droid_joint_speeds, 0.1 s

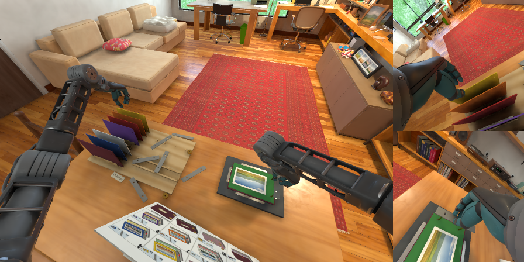R joints 99 20 -118 78 -96 99 -31, 585 -190 93, 2 0 -100, -4 -100 0, 6, tips 14 36 124, 23 55 125, 7 59 126, -10 42 56. L joints 63 47 -19 48 51 -76 -18, 666 598 192, -4 -1 -100, -100 -2 4, 20, tips 15 -29 124, 24 -64 126, 6 -64 125, -10 -41 66. Torso joints 306. Base. Camera 233 28 668, 62 24 -75, 36 -93 0

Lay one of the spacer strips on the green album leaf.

[-0.02, 0.00, 0.00, -0.03, 0.01, 0.00, 0.02, 1.00, 0.000, 0.000, 0.000, 0.000, 0.000, 0.000, 0.000, 0.000, 0.000, 0.000, 0.000, 0.000, 0.00, 0.00, 0.00, 0.00, 0.00, 0.00, 0.00, 0.79, 0.000, 0.000, 0.000, 0.000, 0.000, 0.000, 0.000, 0.000, 0.000, 0.000, 0.000, 0.000, 0.000, 0.000, 0.000, 0.00]
